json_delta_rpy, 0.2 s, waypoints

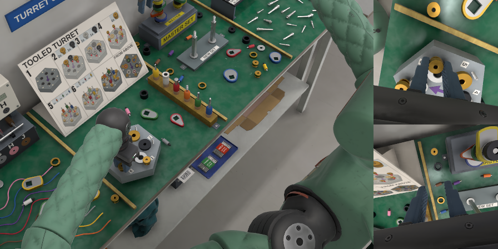R 934 -51 230, 17 3 -98, 14 -99 0, 29. L 570 342 83, 0 0 -100, 96 27 0, 22. Base. Camera -23 643 1198, 42 -40 -82, -67 -74 2

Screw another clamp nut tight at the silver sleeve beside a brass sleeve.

{"right": {"position": {"x": -0.1, "y": 0.0, "z": 0.1}}, "left": {"position": {"x": 0.3, "y": 0.1, "z": -0.6}, "rotation": {"roll": -0.1, "pitch": 0.0, "yaw": -25.7}, "grip": 0.00}, "base": {"forward": 0.1, "left": 0.0, "turn_left": 0.0}}
